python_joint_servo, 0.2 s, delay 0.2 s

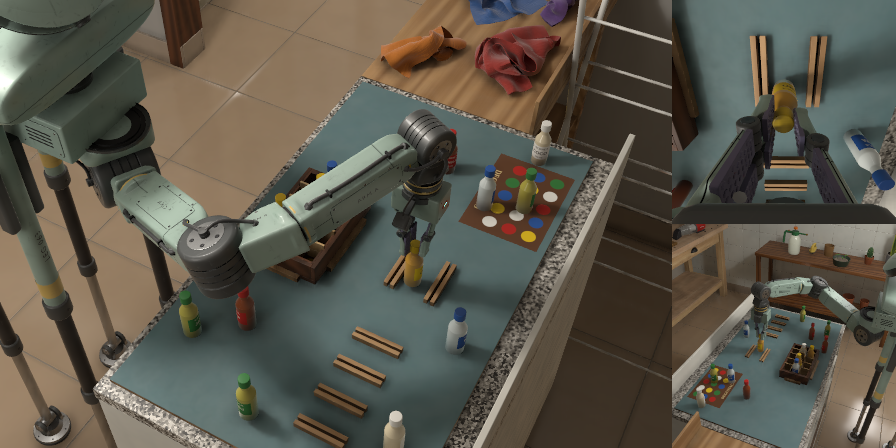R joints 31 105 -78 91 105 -101 -27, 731 149 123, 0 0 -100, 100 0 0, 18. Torso joints 613. Base. Camera 1096 -781 1273, -33 58 -74, 87 49 0
arm.servo_j([0.540, 1.827, -1.364, 1.583, 1.839, -1.766, -0.471])
arm.gripper.move(0.018)
torso.move(0.613)
base.move(0.000, 0.000, 0.000)

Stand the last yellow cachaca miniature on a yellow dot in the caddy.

arm.servo_j([0.572, 1.931, -1.265, 1.574, 1.951, -1.853, -0.455])
arm.gripper.move(0.000)
